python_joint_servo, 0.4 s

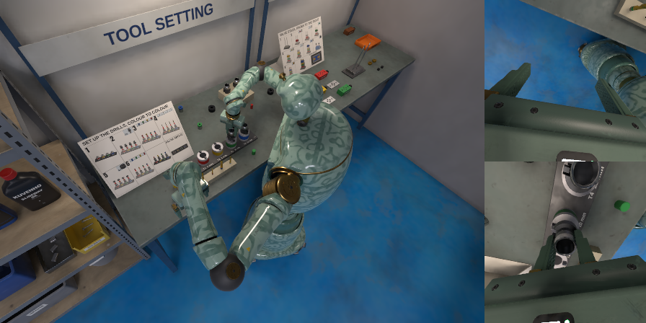R joints 90 37 -85 125 -134 116 -38, 378 -121 117, 1 -1 -100, -100 5 -1, 32. L joints 122 79 -94 126 154 -131 71, 353 354 242, 0 0 -100, -42 -91 0, 110. Torso joints 321. Base. Camera 120 653 1069, 13 -54 -83, -94 -33 7
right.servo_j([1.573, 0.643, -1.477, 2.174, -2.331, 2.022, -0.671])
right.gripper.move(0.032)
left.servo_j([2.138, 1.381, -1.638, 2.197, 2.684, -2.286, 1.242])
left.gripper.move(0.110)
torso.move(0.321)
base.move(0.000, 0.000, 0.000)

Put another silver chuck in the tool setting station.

right.servo_j([1.553, 0.643, -1.491, 2.172, -2.348, 2.003, -0.663])
right.gripper.move(0.000)
left.servo_j([2.138, 1.382, -1.638, 2.197, 2.684, -2.286, 1.242])
